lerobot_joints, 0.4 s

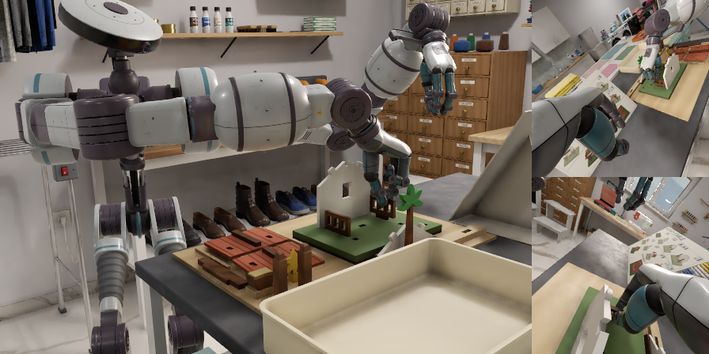R joints 129 -18 -87 68 106 -55 -20, 555 528 78, -2 5 -100, -21 98 6, 0, tips 21 46 153, 25 68 155, 9 56 78. L joints -14 65 101 98 96 -105 -21, 335 776 237, 0 -1 -100, -99 15 0, 25, tips 21 -35 154, 30 -80 155, 6 -80 155. Torso joints 291. Camera 1518 12 396, -94 24 -24, 26 97 -3
{"right_j1.pos": 129.3, "right_j2.pos": -18.0, "right_j3.pos": -87.1, "right_j4.pos": 68.0, "right_j5.pos": 105.7, "right_j6.pos": -54.6, "right_j7.pos": -19.5, "right_grip.pos": 0, "right_thumb_x.pos": 21.5, "right_thumb_y.pos": 45.5, "right_thumb_z.pos": 152.5, "right_index_x.pos": 24.6, "right_index_y.pos": 68.1, "right_index_z.pos": 154.7, "right_middle_x.pos": 8.8, "right_middle_y.pos": 55.8, "right_middle_z.pos": 78.3, "left_j1.pos": -14.3, "left_j2.pos": 65.3, "left_j3.pos": 100.6, "left_j4.pos": 98.5, "left_j5.pos": 96.0, "left_j6.pos": -105.2, "left_j7.pos": -21.3, "left_grip.pos": 21, "left_thumb_x.pos": 21.1, "left_thumb_y.pos": -35.2, "left_thumb_z.pos": 153.6, "left_index_x.pos": 30.2, "left_index_y.pos": -80.4, "left_index_z.pos": 155.0, "left_middle_x.pos": 6.1, "left_middle_y.pos": -80.2, "left_middle_z.pos": 154.6, "t1.pos": 291.4}

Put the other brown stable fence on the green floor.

{"right_j1.pos": 128.7, "right_j2.pos": -18.0, "right_j3.pos": -87.5, "right_j4.pos": 68.2, "right_j5.pos": 105.2, "right_j6.pos": -54.2, "right_j7.pos": -19.5, "right_grip.pos": 0, "right_thumb_x.pos": 24.1, "right_thumb_y.pos": 58.5, "right_thumb_z.pos": 148.5, "right_index_x.pos": 26.5, "right_index_y.pos": 54.8, "right_index_z.pos": 149.8, "right_middle_x.pos": 8.8, "right_middle_y.pos": 55.8, "right_middle_z.pos": 78.1, "left_j1.pos": -14.3, "left_j2.pos": 65.3, "left_j3.pos": 100.6, "left_j4.pos": 98.5, "left_j5.pos": 96.0, "left_j6.pos": -105.3, "left_j7.pos": -21.3, "left_grip.pos": 21, "left_thumb_x.pos": 21.1, "left_thumb_y.pos": -35.3, "left_thumb_z.pos": 153.6, "left_index_x.pos": 30.2, "left_index_y.pos": -80.2, "left_index_z.pos": 154.9, "left_middle_x.pos": 6.1, "left_middle_y.pos": -80.3, "left_middle_z.pos": 154.5, "t1.pos": 291.4}
